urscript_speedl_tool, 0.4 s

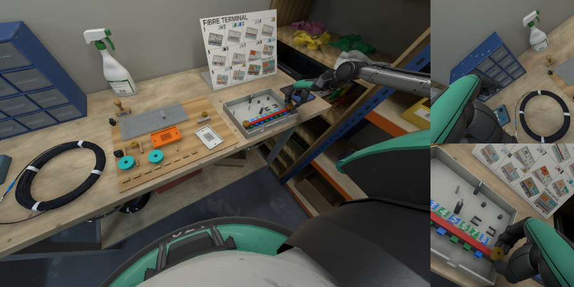R 342 411 500, -1 100 -1, -46 1 89, 14, tips 11 33 123, 24 64 125, 6 60 124, -10 40 59, -21 39 54. L -463 63 133, 0 100 0, 45 0 -89, 96, tips 15 12 123, 21 -106 124, 4 -106 125, -13 -107 122, -28 -104 102. Base. Head -18 52. Camera 1365, 1 82 57, 100 -2 0

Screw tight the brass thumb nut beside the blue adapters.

speedl(in_tool([0.004, 0.002, 0.001, 0.01, 0.01, 1.42]), a=5) # right
rq_move(245) # right
set_thumb([-0.006, -0.020, 0.004]) # right
set_index([0.002, 0.006, 0.001]) # right
set_middle([0.000, 0.007, 0.001]) # right
set_ring([-0.002, 0.005, -0.001]) # right
set_little([-0.001, 0.005, 0.000]) # right
speedl(in_tool([0.000, 0.000, 0.000, 0.00, 0.00, 0.00]), a=5) # left
rq_move(0) # left
set_thumb([0.000, 0.000, 0.000]) # left
set_index([0.000, 0.000, 0.000]) # left
set_middle([0.000, 0.000, 0.000]) # left
set_ring([0.000, 0.000, 0.000]) # left
set_little([0.000, 0.000, 0.000]) # left
set_base([0.000, 0.000, 0.000])
set_head([0.00, 0.00])
